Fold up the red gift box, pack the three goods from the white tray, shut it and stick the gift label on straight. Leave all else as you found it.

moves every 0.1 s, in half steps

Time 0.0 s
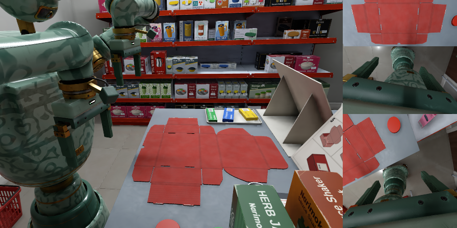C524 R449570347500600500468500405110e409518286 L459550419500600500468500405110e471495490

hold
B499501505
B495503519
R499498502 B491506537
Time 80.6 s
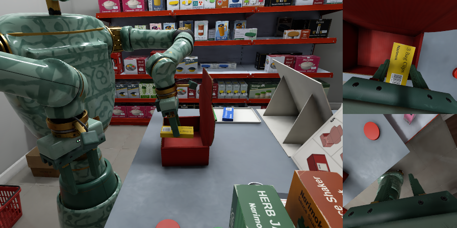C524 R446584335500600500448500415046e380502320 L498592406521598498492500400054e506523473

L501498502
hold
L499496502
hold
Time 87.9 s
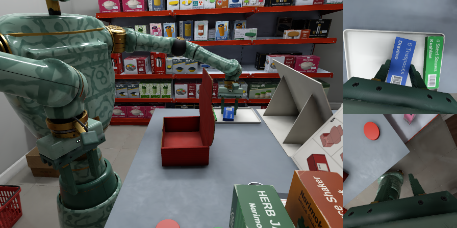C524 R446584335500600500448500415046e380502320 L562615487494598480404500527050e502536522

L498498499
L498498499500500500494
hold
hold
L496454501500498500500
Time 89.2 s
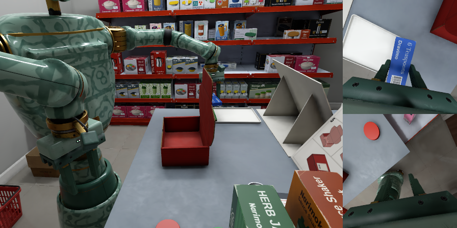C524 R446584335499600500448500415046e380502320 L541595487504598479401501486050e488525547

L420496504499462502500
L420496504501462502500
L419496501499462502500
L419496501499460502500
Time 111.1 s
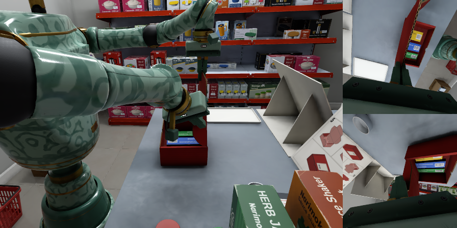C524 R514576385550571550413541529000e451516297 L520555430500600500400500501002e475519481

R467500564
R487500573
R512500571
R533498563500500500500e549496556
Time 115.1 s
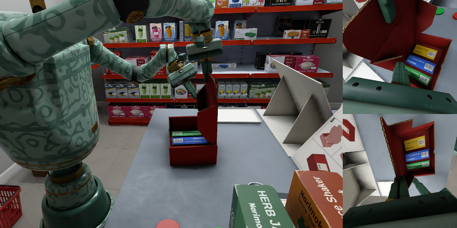C524 R525555427517599500401517497002e472493369 L518576439551571452414541469000e447569516

L531500475
L519498491
hold
hold
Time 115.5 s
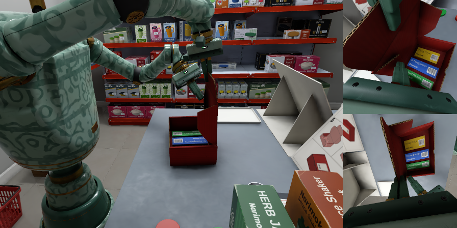C524 R525555427517599500401517497002e472493369 L521576437551571452414541469000e450568512

hold
L475496524500504506500
L452494549503510513500
L445496560503514519500
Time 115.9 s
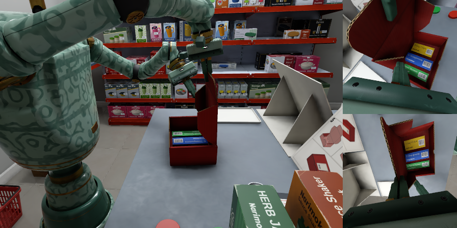C524 R525555427517599500401517498002e472493369 L515575444544575450410536473000e448566517

L451504559504518526500
L459516560504520530500
L470526560504520530540
L481542547505520528540e497490510
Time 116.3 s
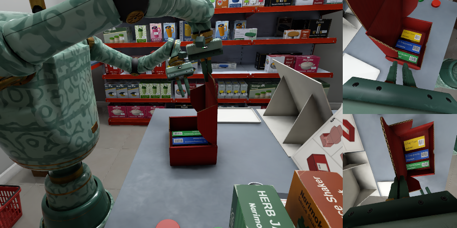C524 R525555427517599500401517498002e472493369 L507579456521583448402517486031e444560527

L495554528505520528540
L508564500505518526530
L516564477505514520500
L512552476
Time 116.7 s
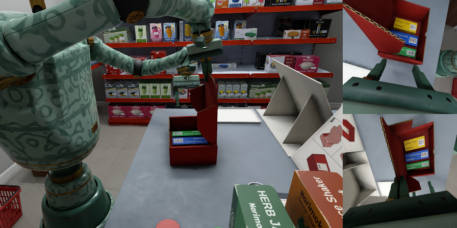C524 R525555427517599500401517498002e472493369 L509592455501586450400500499070e449561521

L505536489
R500502500501500498500 L499526498
L499522496
L501520496
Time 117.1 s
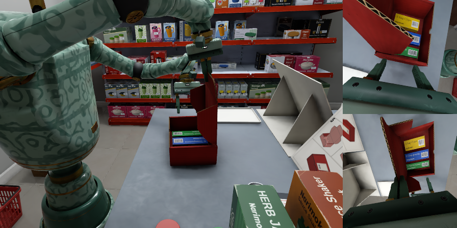C524 R525555427517599500401517498002e472493368 L509598454501587450400500498070e449564518

R502502501501500496500 L501518496
R503504505500500485500 L499518498
R506504508501500471500 L499516498
R508506508501500465500 L501510498
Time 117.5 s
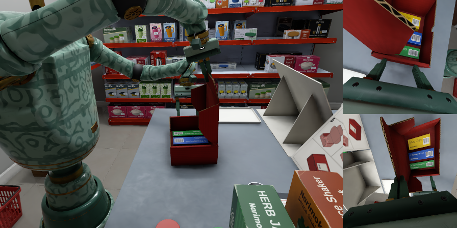C524 R526555427530595501405530497002e472492366 L509602454501587450400500498070e448566517

R511508507501500465500
R512508503499500465500
R514510504500502463500
R524514502501502465500
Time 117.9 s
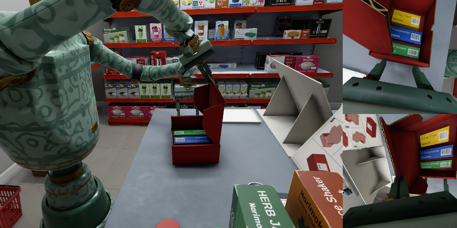C524 R528556428554584502416554498002e470488363 L509602454501587450400500498070e448566517

R537518501501502465500e497498518
R547526502501502465500e502510523
R553532504499502467500e508526525
R562544502498500468500
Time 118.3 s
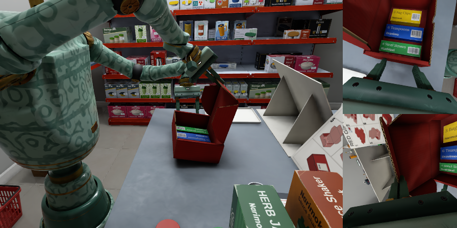C524 R539560428574567502433575498002e471490367 L509602454501587450400501498070e448566517

R557550503499500473500
R508526502500502485500
R449496499
R416480498499502510500
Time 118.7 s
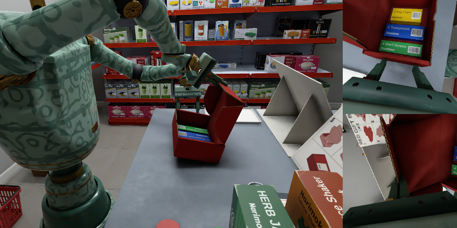C524 R538560428582557503443582498002e471492369 L510602454501587450400500498070e448566517

R411480499499502512500
R415488500499502512500
R421492500501502513540
R449496499499500510540
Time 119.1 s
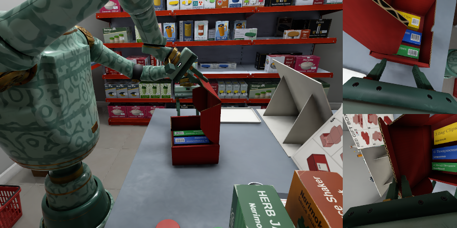C524 R521557428577563502437577498026e467483367 L510602454501587450400500498070e448566517

R480498499500500506540
R496500499499500502540
R498500499500500500540
R498500501500500500533
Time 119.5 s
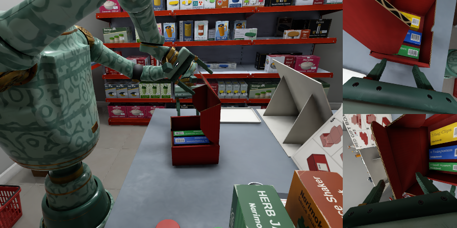C524 R520557428577564502436577498084e467482367 L510602454501587450400500498070e448566517

hold
hold
R502504499499500502500
R521526499500500515500
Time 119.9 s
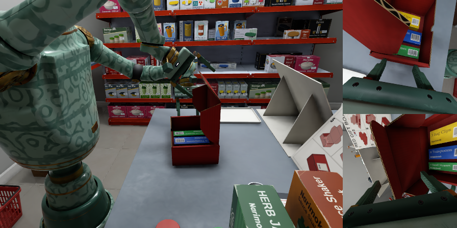C524 R520558428576565502435576498108e467482367 L510602454501587450400500498070e448566517

R537550500501500529500
R525562500501500535500
R494560500499500535500
R449542499500500533500
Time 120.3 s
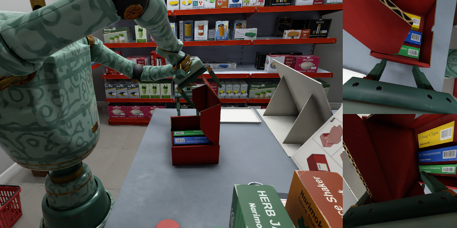C524 R523571428556583501418557498108e472492365 L510602454501587450400500498070e448566517

R418522497500500533500
R414512498499500535500
R422512498499500537500
R432514499500500537500
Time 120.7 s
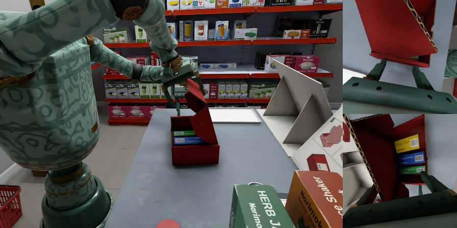C524 R506574428534594501406534497108e472492362 L510602454501587450400500498070e448566517

R438512498500500537500
R449508499499500537500
R457504499499502537500
R463504499499500537500
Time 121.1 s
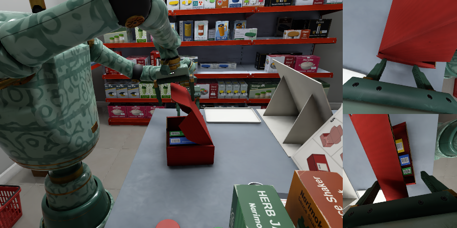C524 R497575428512599500401512498108e474495361 L510602454501587450400500498070e448566517

R465504499499500537500
R469502498500500537500
R471504499501500535500
R484504500501500521500
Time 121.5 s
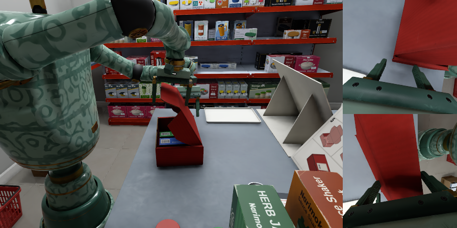C524 R490576427484599500401484497108e475500361 L510602454501587450400500498070e448566517

R494502500500500508500
hold
hold
R498500499 L485476500
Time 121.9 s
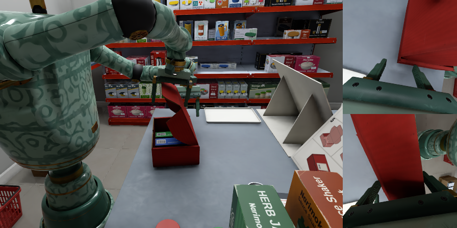C524 R490576427483598500402483497108e475501361 L509602454501587450400500498070e448566517

L469456498
L456464495
L447484488499498502500
L443498483499498502500e473512516
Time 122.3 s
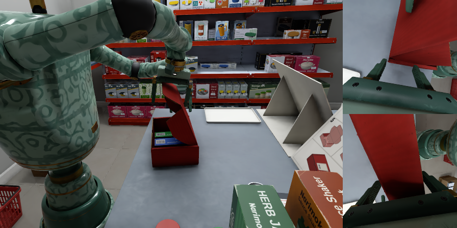C524 R490576427483598500402483497108e475501361 L501596452502587450400500497070e445564522

L446502484500498500500e474516512
L466510489e481512508
L487518494
L497522495
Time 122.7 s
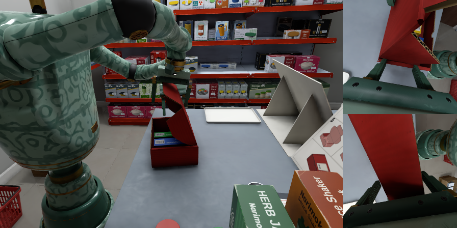C524 R490576427483598500402483497108e475501361 L494598450502587450400500496070e441567524

L499520496
L499518496
L499520496
L499522496
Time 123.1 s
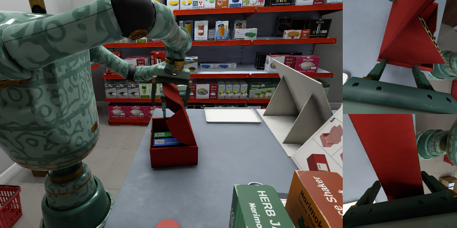C524 R490575427483599500402483497108e475501362 L494600450503586449400501496071e440568524

hold
hold
hold
R480500497
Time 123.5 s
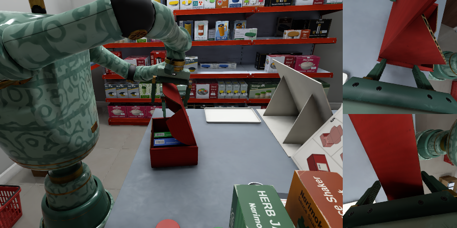C524 R489576427483599500402483497108e475501362 L494600450503586449400501496071e440568524

R460500494500498500500
R452500494
R450500493499498502500
R447500496
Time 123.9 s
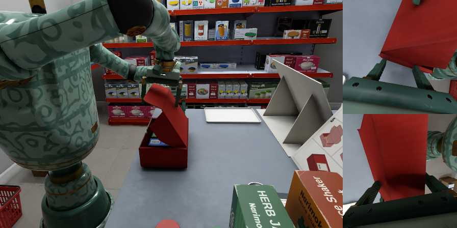C524 R480575425484599500401484497109e475499358 L494600449500586449400499497071e441568523

R447502498499496504500
R462506502
R480508505
hold
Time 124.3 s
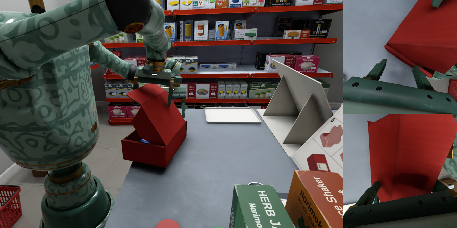C524 R474575425485599499401485497110e474497357 L493601449500586449400498497071e441568523

hold
R511492489503496495500
R527480476503496482500e488468474
R540468473503498474500e482456475
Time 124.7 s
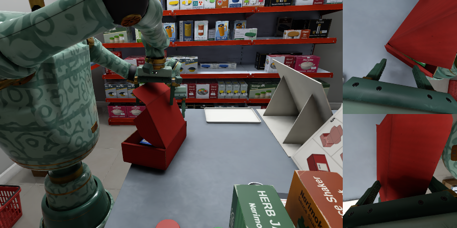C524 R478572422494600500400494496108e473494354 L494601449500586448400498497071e441568523

R544466481501498471500 L503512505503498495500
R531478492501498482500 L503510505
R511490497
R501498498
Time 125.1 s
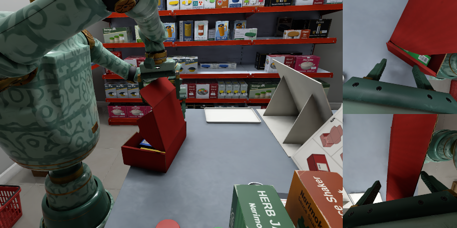C524 R483568420505600500400505495108e471489352 L494602449502586449400500496070e440569523

hold
hold
R520490493502500486500 L498478506500490500500
R539480486500500475500 L495458511500478500500
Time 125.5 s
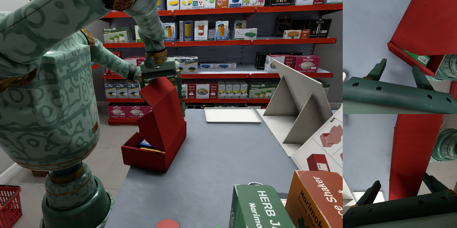C524 R485568419509600501401509495108e470488351 L494601450503586450400500493070e440568524

R528484489501500482500 L489460510499470498500
R509494496500500492500 L484474506498466499500
L480486505498462499500
L478490505498462499480
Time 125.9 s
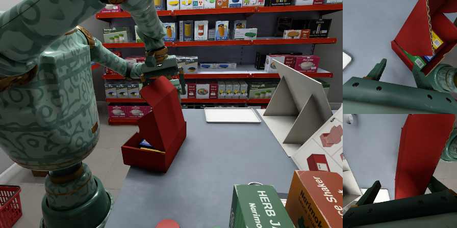C524 R489566418517598501402517495108e469485350 L490594451519586452406501465070e436566530

L476494504496462499500
L475494502496464499500
L475494502498464499500e475510508
L474496504500462500500
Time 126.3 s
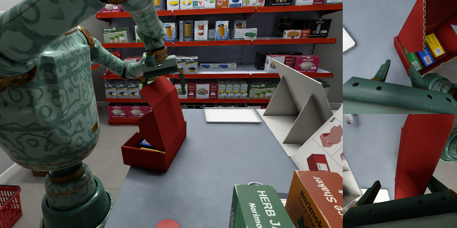C524 R489566418517598501402517495108e469485350 L485592452532584457419501441050e430567533

L473498501499462498500
L474498497499464498500
L475500491498464499500
L478502488498462499500
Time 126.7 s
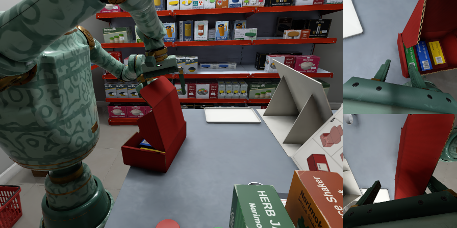C524 R489566418517598501402517495108e469485350 L480592451544583466438501421050e427570532

L482506483498462499500
L489508480498462499500
L492510477498462499500
L492508477498466499500
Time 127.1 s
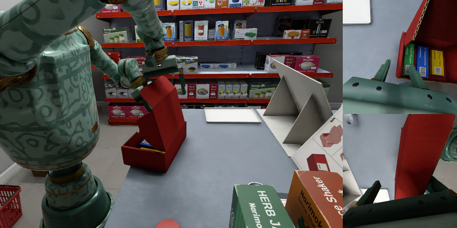C524 R489566418517598501402517495108e469485350 L477594447553582478462500407050e429577523

L493504486500478500500
hold
hold
hold
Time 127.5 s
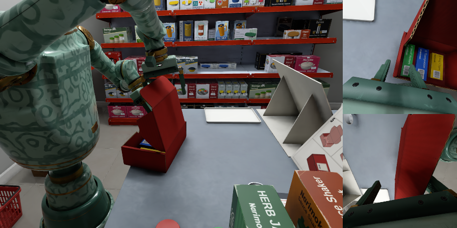C524 R489566418517598501402517495108e469485350 L477594446554582482468500405050e430580518

hold
hold
L518530496499504498494
L537562493499506498484
L541570492
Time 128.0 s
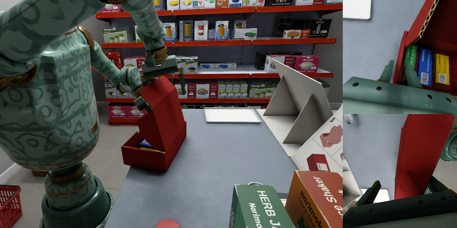C524 R489566418517598501402517495108e469485350 L482603445554582480466500406034e428581519

L534556490
L517532492
hold
hold
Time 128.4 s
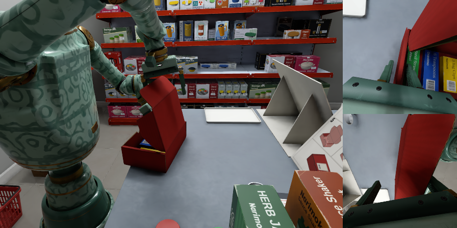C524 R489566418517598501402517495108e469485350 L485608444554582480465500406034e428582518

L500500500500500500466
L500500500
hold
hold
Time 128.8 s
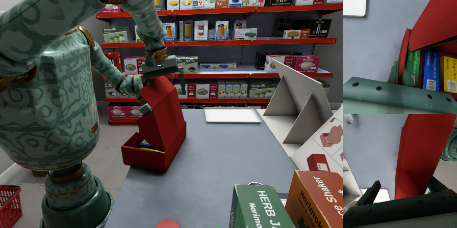C524 R489566418517598501402517495108e469485350 L485609444554582480465501406009e428582518

hold
L500498500498500499500
R501500502 L502498501
R514502508500502500500 L513498506498492499500
R529502516500504500500 L527498513498484499500
R544504522499504502500 L539498517498478499500
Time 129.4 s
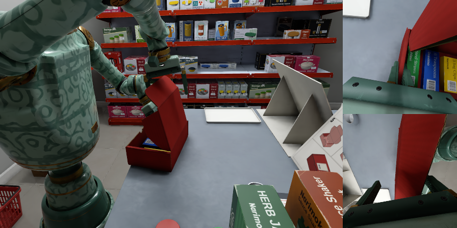C524 R491566419517598501402517496108e470487352 L487609445555582483469500405009e428582517

R553504526501504502500 L545498518498476499500
R562502525502506501500 L549498519498474499500
R567500522500506500500 L547498517498474499500
R561498518500504500500 L542498515498476499500
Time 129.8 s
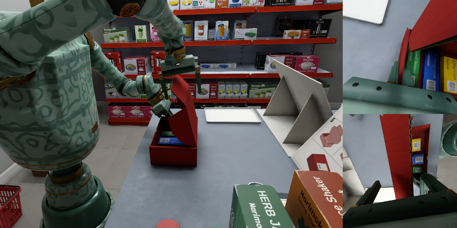C524 R503567424516599500401516499108e472491359 L497608449557582493487500401009e432583511

R550498515 L532498511498482499535
R529498508501502498500 L517498505498490499500
hold
L498498499500500500500
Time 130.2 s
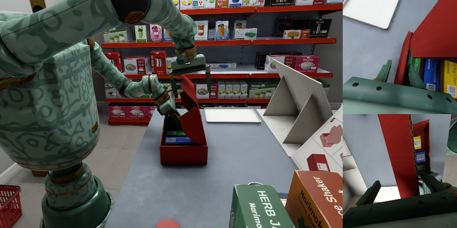C524 R512567427515599500401515501108e473493363 L503608450558581499499500400044e434584508

L496494499
L485474500
L473450501e502500501
L463434500500500500503e503502495
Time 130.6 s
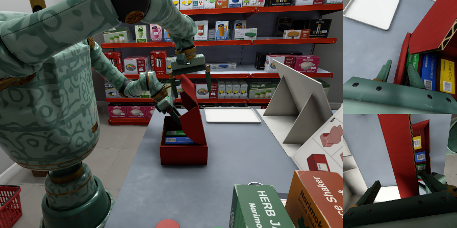C524 R512567427516599500401516501108e473493363 L500603451558581499498500400044e434584508

L462432502500502500500e504502491
L476454506502516501500
L493478511502530501500
L503490513501538502500
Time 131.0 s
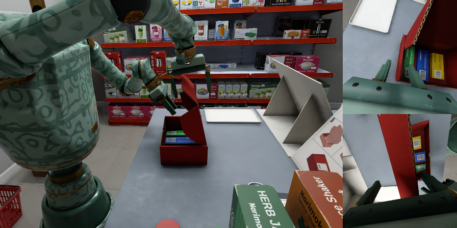C524 R511567427516599500401516501108e473493363 L495593452557582493487500401047e434582512

L503492513501540502500
L503492513504540501500
L503492511502540501500
L505492512501538502500
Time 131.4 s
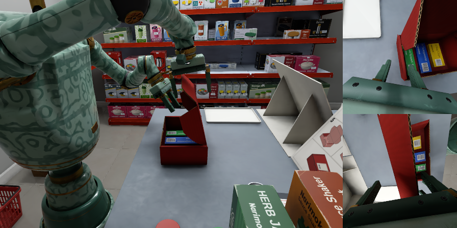C524 R511567427516599500401516501108e473493363 L496592454552583478459502409047e433576522

L505492512501538502500
L508494508502538501500
L511496505502540501540
L514496504502540501540
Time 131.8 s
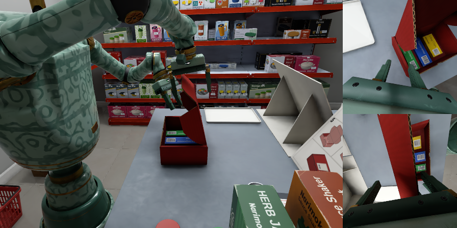C524 R511567427516599500401516501108e473493363 L498591456542584466435503424059e433571527

L515496500502540501540
L513498497502538501513
L513498497501538502500
L514498495501540502500
